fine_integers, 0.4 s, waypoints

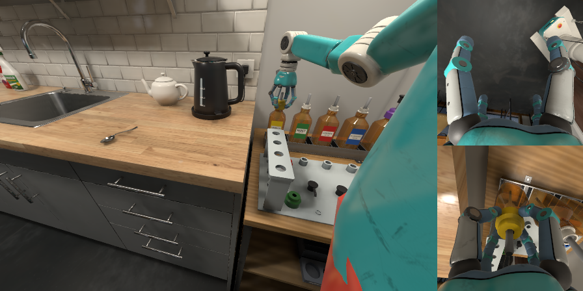R 387 -713 204, 0 0 -100, -100 3 0, 41, tips 0 -27 123, 26 0 123, 0 27 123, -28 0 124. L 507 315 290, 0 0 -100, 0 -100 0, 126, tips 0 73 123, 73 0 123, 0 -73 123, -73 0 123. Base. Head -47 33. Camera 137 -65 415, 57 -61 -54, -73 -68 0
38686,-71266,20396,21827,-22580,47,4062,0,-2684,12319,2636,0,12323,0,2718,12315,-2762,0,12363,50717,31513,29042,-31415,0,28,12610,0,7271,12312,7280,0,12308,0,-7279,12309,-7280,0,12308,0,0,0,-8214,5751

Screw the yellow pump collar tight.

38625,-71264,20362,27994,-14227,32,5167,0,-3315,12314,3268,0,12319,0,3317,12329,-3233,0,12357,50684,31525,29051,-31417,0,15,12610,0,7273,12311,7282,0,12307,0,-7282,12307,-7282,0,12307,1,-5,2,-8210,5752
